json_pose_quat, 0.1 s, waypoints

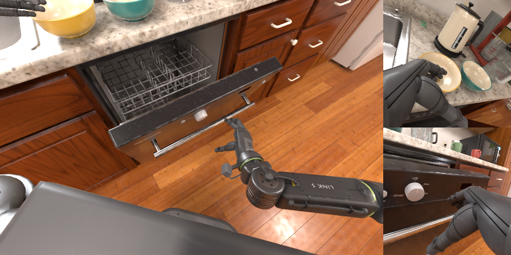R 402 -15 712, 41 60 -69, 90 -15 41, 81, tips 13 -10 103, 18 89 104, 3 90 105, -11 90 102, -24 88 86. L 420 391 1034, 56 -72 -41, -70 -67 23, 81, tips 13 10 103, 18 -89 104, 3 -89 105, -11 -90 102, -24 -88 86. Camera 119 17 1171, 53 13 -84, 23 -97 0
{"right": {"position": [0.402, -0.015, 0.712], "rotation": [0.072, -0.651, -0.648, -0.388], "gripper": 0.081, "thumb": [0.013, -0.010, 0.103], "index": [0.018, 0.089, 0.104], "middle": [0.003, 0.090, 0.105], "ring": [-0.011, 0.090, 0.102], "little": [-0.024, 0.088, 0.086]}, "left": {"position": [0.420, 0.391, 1.034], "rotation": [0.300, 0.795, -0.270, 0.453], "gripper": 0.081, "thumb": [0.013, 0.010, 0.103], "index": [0.018, -0.089, 0.104], "middle": [0.003, -0.089, 0.105], "ring": [-0.011, -0.090, 0.102], "little": [-0.024, -0.088, 0.086]}}

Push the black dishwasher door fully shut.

{"right": {"position": [0.438, 0.009, 0.721], "rotation": [0.044, -0.624, -0.680, -0.384]}, "left": {"rotation": [0.299, 0.795, -0.270, 0.453]}}
